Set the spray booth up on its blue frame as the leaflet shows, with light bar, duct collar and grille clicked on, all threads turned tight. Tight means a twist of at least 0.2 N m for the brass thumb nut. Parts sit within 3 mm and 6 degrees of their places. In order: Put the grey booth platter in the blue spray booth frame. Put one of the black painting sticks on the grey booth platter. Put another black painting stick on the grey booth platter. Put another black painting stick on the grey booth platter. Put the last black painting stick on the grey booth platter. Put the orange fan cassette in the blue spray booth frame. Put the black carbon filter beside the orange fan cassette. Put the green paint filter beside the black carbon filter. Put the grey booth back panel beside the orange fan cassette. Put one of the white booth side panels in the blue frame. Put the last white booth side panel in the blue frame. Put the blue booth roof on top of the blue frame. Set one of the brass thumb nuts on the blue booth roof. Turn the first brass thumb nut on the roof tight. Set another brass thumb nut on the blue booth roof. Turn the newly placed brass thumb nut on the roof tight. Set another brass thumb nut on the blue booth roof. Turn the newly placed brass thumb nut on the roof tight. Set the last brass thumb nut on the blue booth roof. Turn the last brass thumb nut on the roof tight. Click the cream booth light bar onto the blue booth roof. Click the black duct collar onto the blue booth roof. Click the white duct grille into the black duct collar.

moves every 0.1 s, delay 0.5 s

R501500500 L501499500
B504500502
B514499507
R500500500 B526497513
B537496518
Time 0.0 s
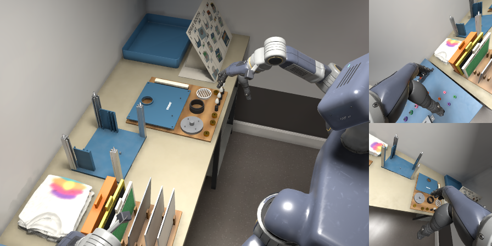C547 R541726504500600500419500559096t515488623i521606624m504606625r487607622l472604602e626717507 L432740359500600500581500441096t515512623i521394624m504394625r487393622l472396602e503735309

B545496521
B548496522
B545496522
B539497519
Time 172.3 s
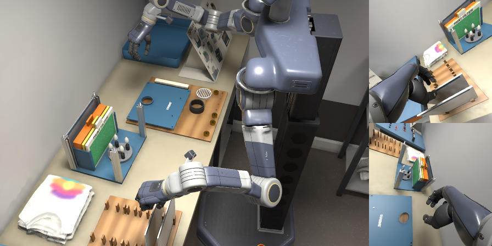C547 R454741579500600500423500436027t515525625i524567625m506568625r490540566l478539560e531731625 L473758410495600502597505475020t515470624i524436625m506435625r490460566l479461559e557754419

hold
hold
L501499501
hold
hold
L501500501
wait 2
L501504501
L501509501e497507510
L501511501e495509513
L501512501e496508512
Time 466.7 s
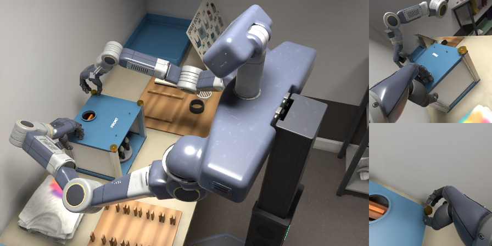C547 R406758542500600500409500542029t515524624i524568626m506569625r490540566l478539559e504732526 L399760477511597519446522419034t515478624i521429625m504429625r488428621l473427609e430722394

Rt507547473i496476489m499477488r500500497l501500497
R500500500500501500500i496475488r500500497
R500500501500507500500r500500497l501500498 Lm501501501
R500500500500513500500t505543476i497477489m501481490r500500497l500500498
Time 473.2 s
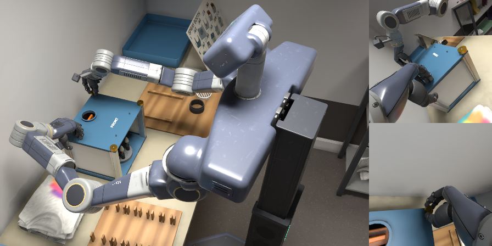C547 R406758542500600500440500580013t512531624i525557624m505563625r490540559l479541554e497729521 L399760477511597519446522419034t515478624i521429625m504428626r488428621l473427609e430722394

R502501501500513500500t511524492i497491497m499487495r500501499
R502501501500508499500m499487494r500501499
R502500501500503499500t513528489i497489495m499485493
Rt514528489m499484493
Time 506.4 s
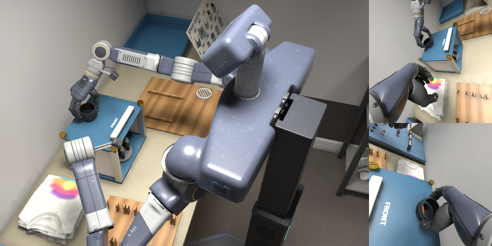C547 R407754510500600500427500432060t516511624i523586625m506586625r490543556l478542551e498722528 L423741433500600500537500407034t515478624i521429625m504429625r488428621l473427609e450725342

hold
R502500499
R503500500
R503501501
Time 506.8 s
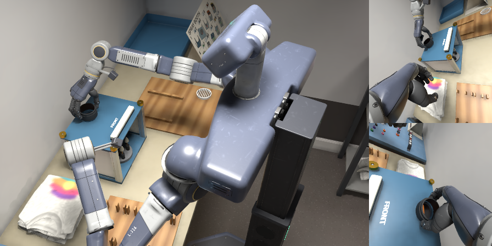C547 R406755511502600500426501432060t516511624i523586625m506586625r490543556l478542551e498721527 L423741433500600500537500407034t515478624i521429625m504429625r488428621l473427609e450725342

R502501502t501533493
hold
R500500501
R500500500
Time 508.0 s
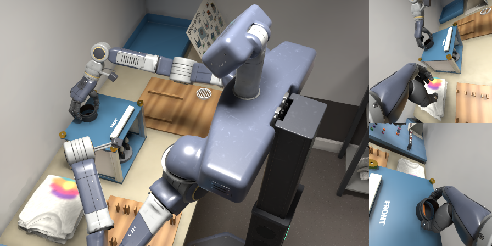C547 R406756511502600500426501432060t515511624i523586625m506586625r490543556l478542551e498721527 L423741433500600500537500407034t515478624i521429625m504429625r488428621l473427609e450725342

hold
hold
hold
hold
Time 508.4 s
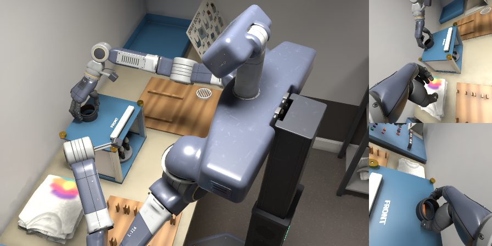C547 R406756511502600500427501432060t515511624i523586625m506586625r490543556l478542551e498722527 L423741433500600500537500407034t515478624i521429625m504429625r488428621l473427609e450725342

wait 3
R502503500
R502506500
R502509500
R502511500
R502513501
R502515501
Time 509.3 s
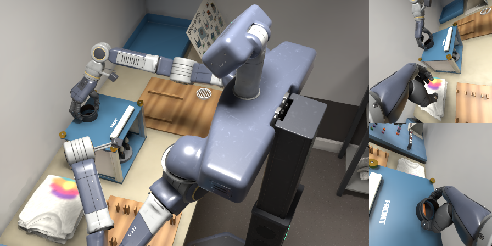C547 R406757511501600500427501432060t515511624i523586625m506586625r490543556l478542551e498722527 L423741433500600500537500407034t515478624i521429625m504429625r488428621l473427609e450725342

R502516501i500484499
hold
R502511501
R502506501
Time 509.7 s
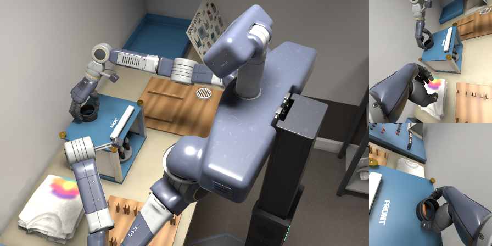C547 R406757511500600500426500432060t515510624i522585625m506585625r490543556l478542551e498722526 L423741433500600500537500407034t515478624i521429625m504429625r488428621l473427609e450725342

R502502501
R502499501
R503498501
R503497500
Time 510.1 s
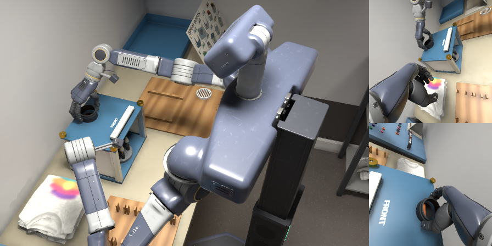C547 R406757511500600500426500432060t515510624i524585625m506585624r490543556l478542551e498722526 L423741433500600500537500407034t515478624i521429625m504429625r488428621l473427609e450725342

R502497500
hold
hold
R502495500
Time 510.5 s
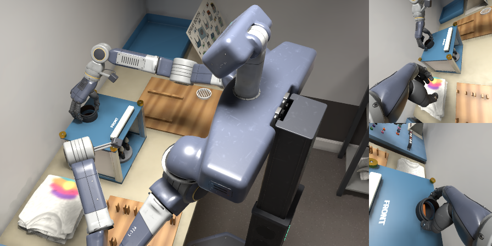C547 R406757511501600500426501432060t516510624i524585625m506585625r490543556l478542551e498722526 L423741433500600500537500407034t515478624i521429625m504429625r488428621l473427609e450725342

R502494500
R502494500
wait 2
R502497500
R502499500
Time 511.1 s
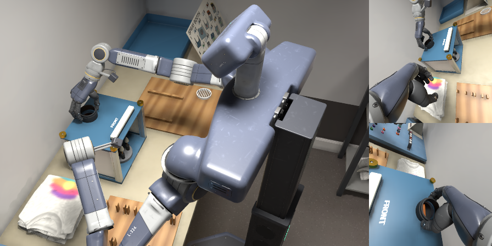C547 R406757511502600500426501432060t516510624i524585625m506586625r490543556l478542551e498722526 L423741433500600500537500407034t515478624i521429625m504429625r488428621l473427609e450725342

Re497494501
hold
hold
R502499500500500500500
hold
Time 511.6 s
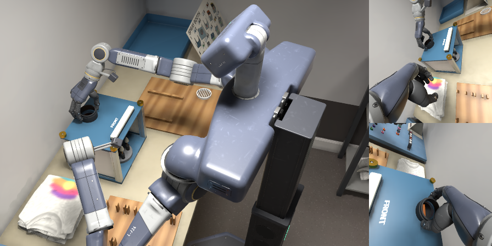C547 R406757511501600500426501432060t516511624i524585625m506586625r490543556l478542551e498722527 L423741433500600500537500407034t515478624i521429625m504429625r488428621l473427609e450725342

hold
hold
R502499500500500500500
hold
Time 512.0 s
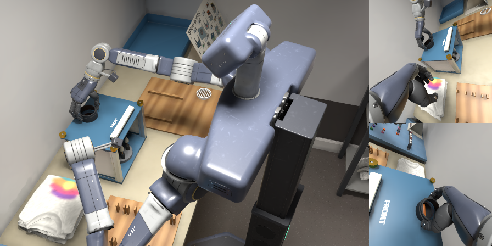C547 R406757511501600500426501432060t516511624i524585625m506586625r490543556l478542551e498722527 L423741433500600500537500407034t515478624i521429625m504429625r488428621l473427609e450725342

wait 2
Rt501531494
Rt500515499i499492500m500492499
Rt500499500i500501500m500500501
Rt500499500i500502500m500502500
Rt500498500i500503500m500503500
Rt500497500i500504500m500504500
Rt500490499i500508500m500508500r500499502l500499502
Rt500491500i500506500r500499504l500499503
Rt500495500i500502500m500502500r500497505l501498506
Rr500499506l500500504
Rt500501500m500498500l500500502
Rt500501500r500501503l500500502
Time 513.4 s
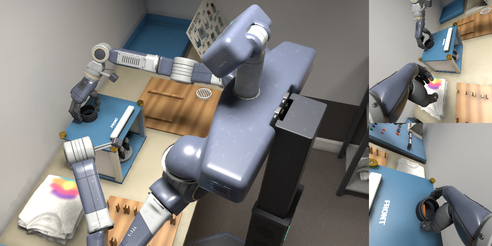C547 R406757511501600500426501432069t515506624i524590625m506590625r490543556l478542551e498722527 L423741433500600500537500407034t515478624i521429625m504429625r488428621l473427609e450725342

Rr500500502
Rr500500502
Rl501500501
Rr500500501
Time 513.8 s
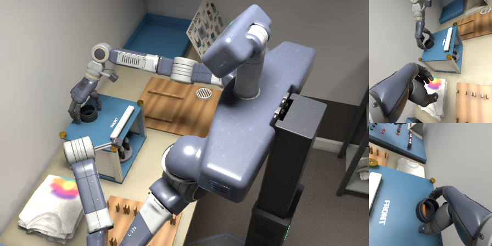C547 R406757511501600500426501432080t515499624i524594625m506594625r490540562l478540556e498722527 L423741433500600500537500407034t515478624i521429625m504429625r488428621l473427609e450725342

R501494500
R502486500500499499500m500501500l500499501
R502477500t500497500i500503500m500504500
R501470500500500500500
R505473502t500497500
R511481506
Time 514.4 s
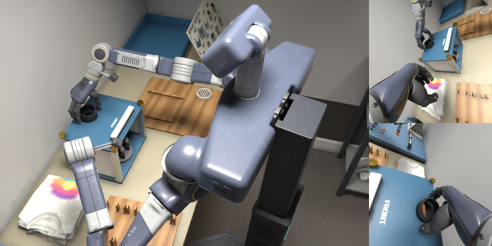C547 R406757511501600500426501432079t515500624i524594625m506593625r490540566l479540558e498721527 L423741433500600500537500407034t515478624i521429625m504429625r488428621l473427609e450725342

R519492514500501500500
R529501521500502500500
R537506526500503500500e531518521
R541508529500503500500e535517521
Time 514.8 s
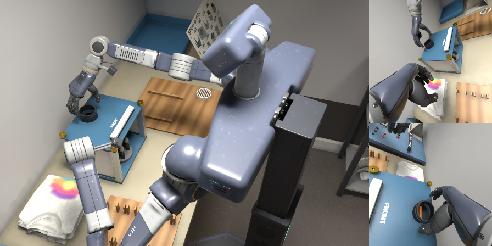C547 R406746511502600500427501432084t515497624i524597625m507597625r490540566l478539559e496716528 L423741433500600500537500407034t515478624i521429625m504429625r488428621l473427609e450725342

R543508530500502500500
R544508530499502500500
R543508530499502500500
R542508530500502500500
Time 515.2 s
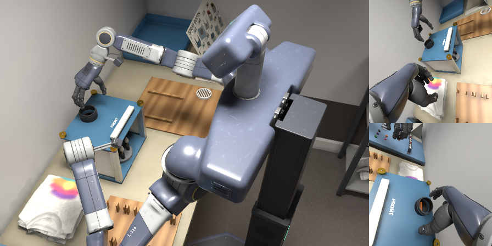C547 R416744518502600500425501433086t515496624i524597625m507597625r490540566l478539559e506721535 L423741433500600500537500407034t515478624i521429625m504429625r488428621l473427609e450725342

R543508530500503499500
R543508530500503499500e534510505
R543508531500502500500e533508504
R543509530500502500500e531509501
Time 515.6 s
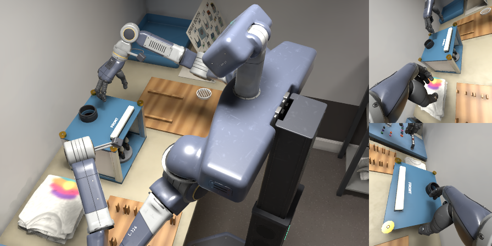C547 R435748531501600500423500437086t515496624i524597625m507597625r490540566l478539559e523730541 L423741434500600500537500407034t515478624i521429625m504429625r488428621l473427609e450725342

R542510530500503500500e529508499
R542512529500503499500
R542514529500502499500
R541515529500502500500
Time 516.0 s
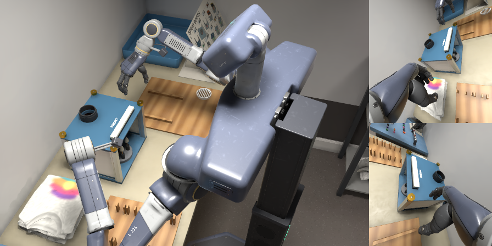C547 R454752545501600500420500440086t515496624i524597625m506597625r490540566l478539559e539736543 L423741434500600500537500407034t515478624i521429625m504429625r488428621l473427609e450725342

R540517528500503500500
R540520528501503500500
R539521527501503499500
R538523527500503499500e518500497
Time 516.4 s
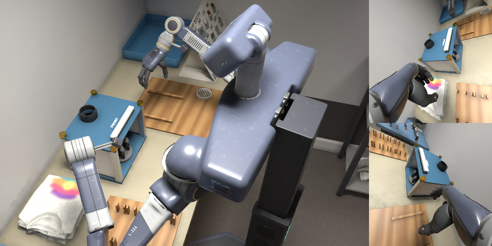C547 R472757558501600499418500443086t515496624i524597625m507597625r490540566l478539559e552740542 L423741434500600500537500407034t515478624i521429625m504429625r488428621l473427609e450725342

R538525527500502500500
R537526526500502500500
R536526525500503500500
R537526525501503500500
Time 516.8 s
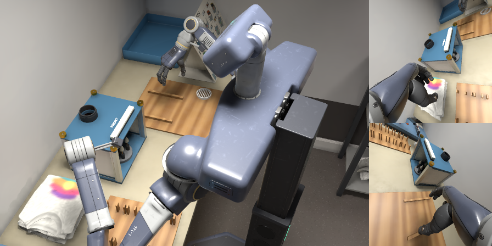C547 R490765571500600500415500447086t515496624i524597625m507597625r490540566l478539559e561743538 L423741434500600500537500407034t515478624i521429625m504429625r488428621l473427609e450725342

R533525522501502500500
R526523518
R517524511501501500500
R508526505
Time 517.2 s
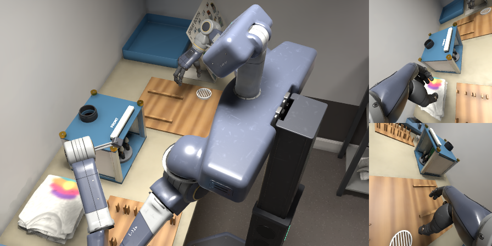C547 R507777583500600499414500450086t515496624i524597625m507597625r490540566l478539559e567743537 L423741434500600500537500407034t515478624i521429625m504429625r488428621l473427609e450725342

R502523500
R500516499500500499500
R500509499
R501505499
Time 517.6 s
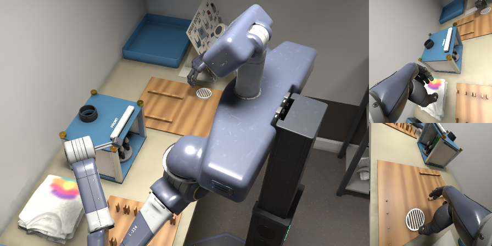C547 R520788592500600499412500452086t515496624i524597625m506597625r490540566l478539559e568741538 L423741434500600500537500407034t515478624i521429625m504429625r488428621l473427609e450725342

hold
hold
R500499499
hold
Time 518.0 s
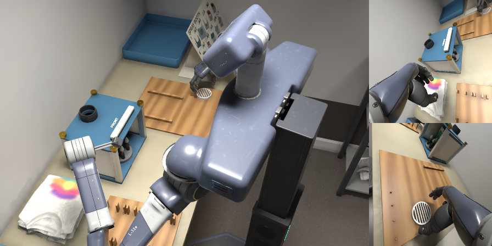C547 R521797593500600499412500453086t515496624i524597625m507597625r490540566l478539559e567742538 L423741434500600500537500407034t515478624i521429625m504429625r488428621l473427609e450725342

hold
hold
hold
hold
R500499498
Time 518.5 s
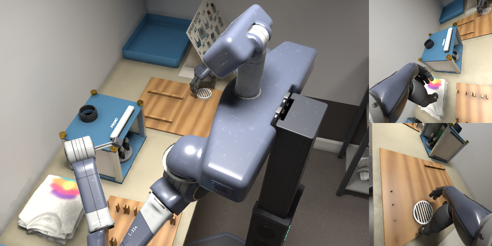C547 R521798593501600500412500453086t515496624i524597625m507597625r490540566l478539559e567742537 L423741434500600500537500407034t515478624i521429625m504429625r488428621l473427609e450725342

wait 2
R500500499
R500506500
R500512500e499498500
R501513499
R501511499
R500508499
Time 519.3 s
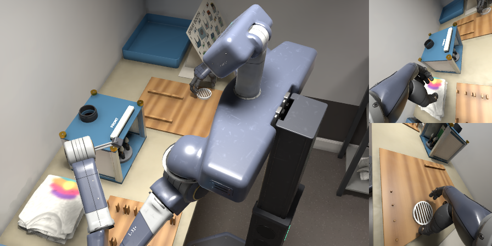C547 R521798592501600500412500453086t515496624i524597625m507597625r490540566l478539559e567743537 L423741434500600500537500407034t515478624i521429625m504429625r488428621l473427609e450725342

R501504499
R501501499
hold
hold
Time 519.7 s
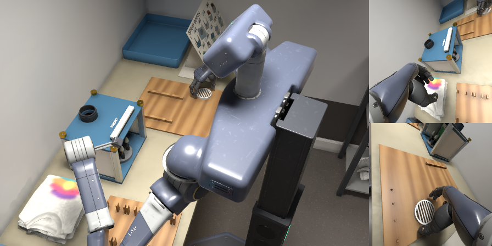C547 R521803592501600499412500453086t515496624i524597625m507597625r490540566l478539559e566743538 L423741434500600500537500407034t515478624i521429625m504429625r488428621l473427609e450725342

Rt500505500i500496500m500496500
Rt500506500i500495500m500495500
Rt500506500i500495500m500495500
Rt500505500i500495500m500495500
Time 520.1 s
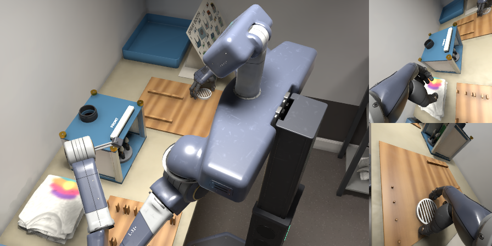C547 R521805592501600500412500453086t515496624i524597625m507597625r490540566l478539559e565743538 L423741434500600500537500407034t515478624i521429625m504429625r488428621l473427609e450725342

Rt500505500i500495500m500495500
Rt500505500i500495500m500495500
Rt500505500i500495500m500495500
Rt499500500i499500500m500495500
Rt500507500i499497500m500497499
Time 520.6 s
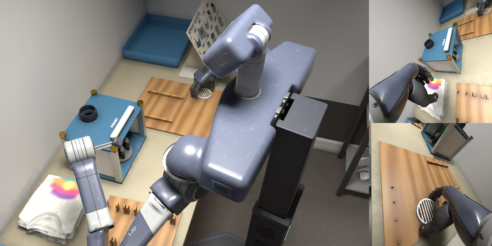C547 R521805592501600500412500453073t515503624i524591625m506591625r490540566l478539559e565743538 L423741434500600500537500407034t515478624i521429625m504429625r488428621l473427609e450725342

Rt501521499i499491500m500493499r500500497l501501498
Rt502533496i499485499m500487498
Rt502533495i499483499m500485498r500500497l501500497
Rt502533494i499482498m500483497r500500497l500500498
Rl500500498
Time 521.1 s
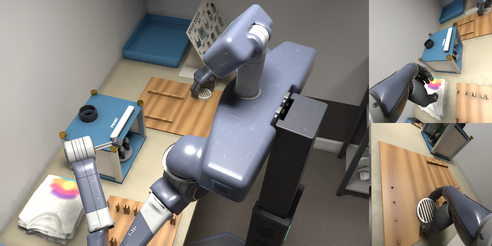C547 R521805592501600500412500453066t515505624i523587625m506586625r490540566l478539559e565743538 L423741434500600500537500407034t515478624i521429625m504429625r488428621l473427609e450725342

Rr500500497l500501498
Rt502533494i498482499r500500497l501501498
hold
R500498499r500501497l500501498
R500491499
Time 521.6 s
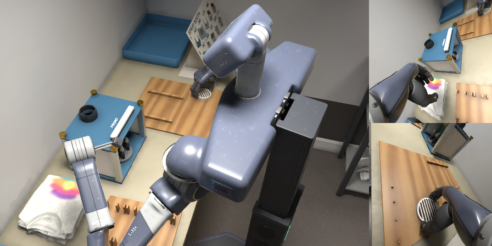C547 R521805592501600500412500453063t515508624i524586625m507586625r490540562l479540556e565743538 L423741434500600500537500407034t515478624i521429625m504429625r488428621l473427609e450725342

R500483499
R499475498r499501499l500501498
R495470495
R486471488500501501500
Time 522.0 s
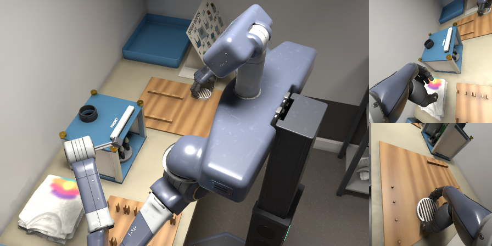C547 R521805592501600500412500453063t515508624i524586625m507586625r490540559l479541554e565743538 L423741434500600500537500407034t515478624i521429625m504429625r488428621l473427609e450725342

R477473482r500502499
R470473477e498505496
R466472474
R465471473
